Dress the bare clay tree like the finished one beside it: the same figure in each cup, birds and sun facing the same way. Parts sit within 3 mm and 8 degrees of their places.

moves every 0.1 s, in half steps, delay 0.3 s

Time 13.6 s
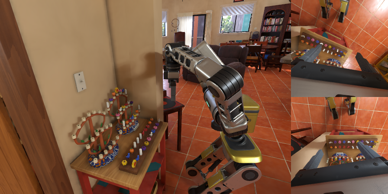C522 R537580489500600500485500401110e581542544 L532575431500600500485500401110e562541369

hold
R500496500 L500496500
R500488500e500488500 L500488500e500488500
R500476500e500474500 L500476500e500474500
R500466500e500462500 L500466500e500462498
R500456500e500458500 L500456500e500458500
R500446500e500456498 L500446500e500456502
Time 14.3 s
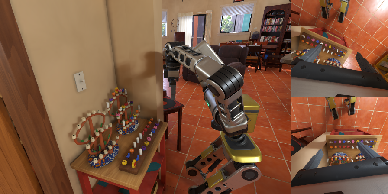C522 R537577489500600500485500401110e581539544 L532572431500600500485500401110e563538369

R500448500e500456498 L500448500e500456504
R500456500e500458500 L500456500e500458500
R500460500e500458500 L500460500e500458500
R500460500e500458500 L500458500e500458500
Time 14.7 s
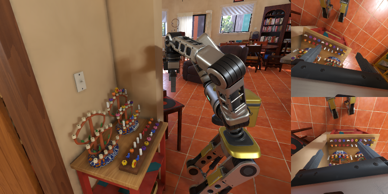C522 R537566489500600500485500401110e581530543 L532561431500600500485500401110e562529370

R500458500e500458500 L500458500e500458500
R500458500e500458500 L500458500e500458500
R500460500e500458500 L500462500e500458500
R500458500e500458500 L500458500e500458500
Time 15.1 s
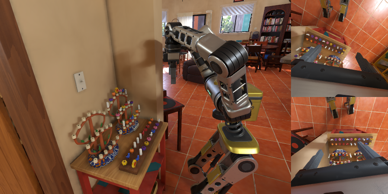C522 R537557489500600500485500401110e581521543 L532552431500600500485500401110e563520370

R500458500e500458500 L500458500e500458500
R500458500e500458500 L500458500e500458500
R500460500e500458500 L500460500e500458500
R500460500e500458500 L500460500e500458500
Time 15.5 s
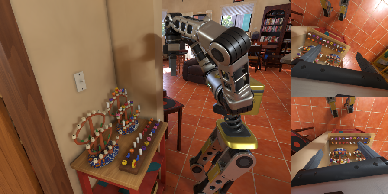C522 R537548489500600500485500401110e581512543 L532543431500600500485500401110e563511370

R500460500e500460500 L500460500e500458500
R500464500e500460502 L500464500e500460498
R500474500e500462504 L500472500e498462496
R500486500e500478504 L500486500e498478496
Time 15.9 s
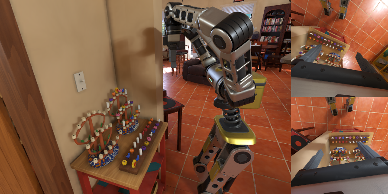C522 R537538489500600500485500401110e581503543 L532534431500600500485500401110e563502370

L500496500
hold
hold
hold
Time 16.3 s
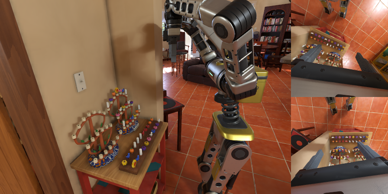C522 R537536489500600500485500401110e581498544 L532531431500600500485500401110e562497369

hold
B501500493
B503500482
B506500468
B508500456
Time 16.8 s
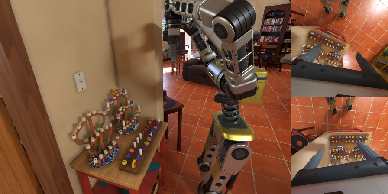C522 R537535489500600500485500401110e581498544 L532531431500600500485500401110e562497369

R500500502 B510499446
L500500502 B511499437
B512499430
R500500502 B513499425
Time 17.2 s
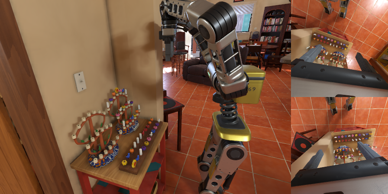C522 R540535501500600500471500404110e590498548 L526531445500600500470500404110e549497377

L500500502 B513499423
B513499424
B513499427
B512500431
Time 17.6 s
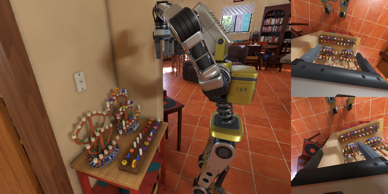C522 R546535516500600500452500412110e606498553 L521531464500600500452500412110e529497395

B510500438
B509499448
B507499459
L500500498 B505500471
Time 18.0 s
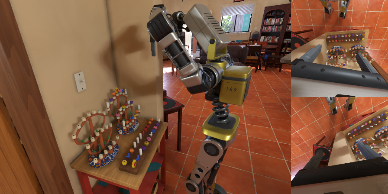C522 R556535530500600500435500424110e622498554 L520531484500600500435500424110e513497415

B503500483
R498498496 L498498496
R498500498
hold
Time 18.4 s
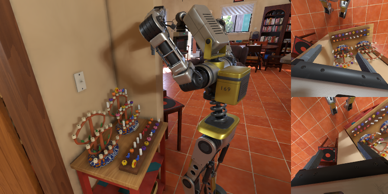C522 R561535536500600500428500430110e629498553 L522531493500600500428500430110e508497426

hold
hold
L496526502500500500460e478516502
L489554505502500502460e464528500
L481580508502500502460e464530496
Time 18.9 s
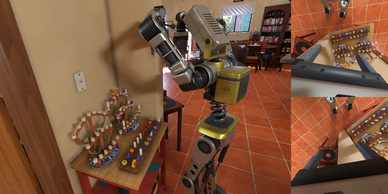C522 R561535536500600500428500430110e629498553 L522531493500600500428500430110e508497426

L479594508502502502461e469530493
L479604508504502502500e468530495
L479608510504502502500e470532497
L477608510506502505500e472530501
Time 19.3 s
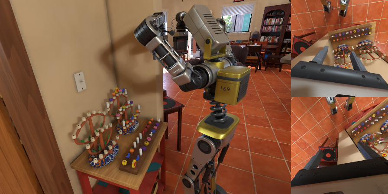C522 R561535536500600500428500430110e629498553 L519544494499600501428500431057e501503425

L477606510505502507500e473530505
L477604510508502505500e475530507
L477606512508502505500
L477606512507502507500
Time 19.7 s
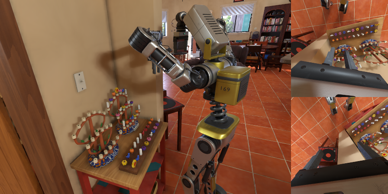C522 R561535536500600500428500430110e629498553 L514567496496600504427500432031e494510426

L477606512507504507500
L477606510507504507500e466554520
L477606510507504507500e460574520
L477606512507502507500e462584520
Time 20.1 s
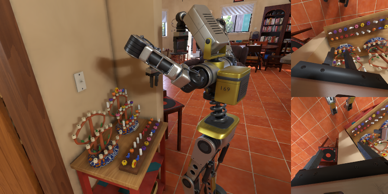C522 R561535536500600500428500430110e629498553 L509590499492599509426500433031e489517429

L475606511507502507500e470582519
L477606512508502505500e476578516
L477606510508502505500e482580516
L477606510506502505500e485584512
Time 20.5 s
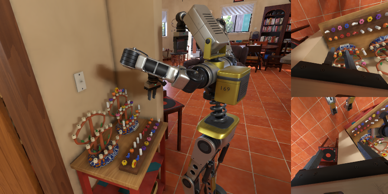C522 R561535536500600500428500430110e629498553 L504613501488598514424500435031e481534434

L477602510504502504500e491584513
L479594508504502502500e497568514
L483582506504502502500e498548518
L489562505
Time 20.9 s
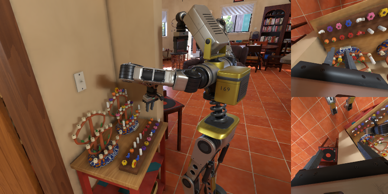C522 R561535536500600500428500430110e629498553 L500637503485597518423500436031e478552437

L496544504
L498524502
hold
hold
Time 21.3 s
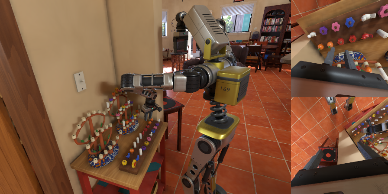C522 R561535536500600500428500430110e629498553 L496654504484597520423500437031e478560440

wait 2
L498502500
L496508500e501516494
L496528500e503536494
L498550500
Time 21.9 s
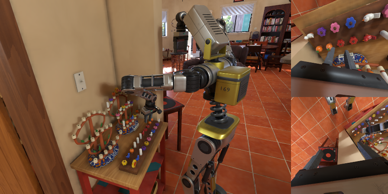C522 R561535536500600500428500430110e629498553 L496655505484597520423500437031e478561441

L500552500
L500542502
L500530500
L500518500
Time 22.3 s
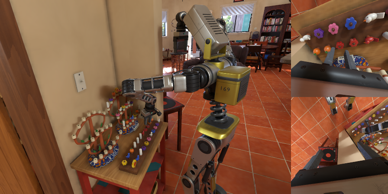C522 R561535536500600500428500430110e629498553 L496662504484597520423500437031e479568441

L500508500
L500504500
hold
hold
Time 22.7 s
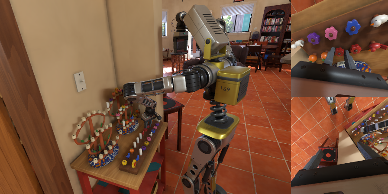C522 R561535536500600500428500430110e629498553 L496668505484597520423500437031e479571442

L500500500500500500491
hold
hold
hold
